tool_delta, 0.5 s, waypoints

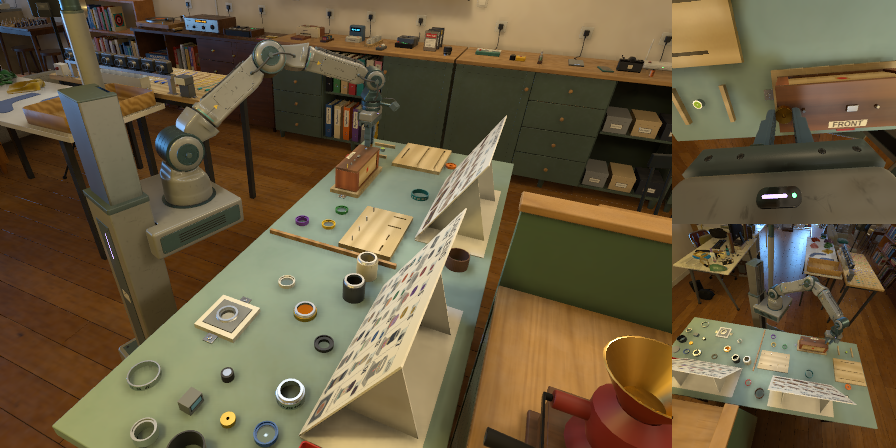R 131 567 1434, 0 100 1, -40 1 -91, 23. Base. Camera 680, 1 54 84, 100 -2 0

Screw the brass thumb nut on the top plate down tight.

R500501501500500634477 B500500500
